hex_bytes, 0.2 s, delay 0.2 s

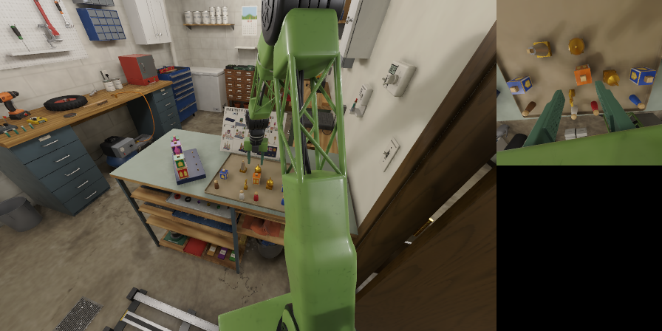R 38 558 739, 0 100 1, 99 0 -13, 54. Base. Head -14 38. Camera 691, 0 61 79, 100 0 0

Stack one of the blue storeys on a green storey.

771A3E86E7F98158977AB800800800800800
